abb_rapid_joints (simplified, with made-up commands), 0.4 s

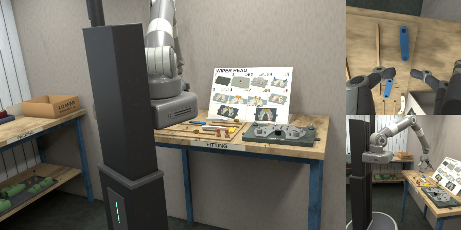R joints -47 53 -2 84 -12 48 5, 512 456 64, 3 2 -100, 89 45 4, 33, tips 0 -30 158, 30 125 157, 0 27 160, -30 125 157. Torso joints 852. Base. Camera -561 -864 523, 59 76 -27, 77 -63 -9
MoveAbsJ [-46.7,52.9,-1.7,83.7,-11.5,48.0,5.5], v10, fine, tool0;
g_MoveTo 32.9;
Set_thumb [0.0,-29.7,157.8];
Set_index [30.3,124.6,157.1];
Set_middle [0.0,26.5,160.3];
Set_ring [-30.3,124.9,156.6];
Set_torso [851.8];
Set_base [0.0,0.0,0.0];

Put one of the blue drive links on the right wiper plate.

MoveAbsJ [-50.0,57.6,-0.4,77.3,-13.3,49.8,4.2], v150, fine, tool0;
g_MoveTo 32.7;
Set_thumb [0.0,-29.7,158.1];
Set_index [30.3,125.3,156.9];
Set_middle [0.0,26.4,159.8];
Set_ring [-30.3,125.0,156.5];
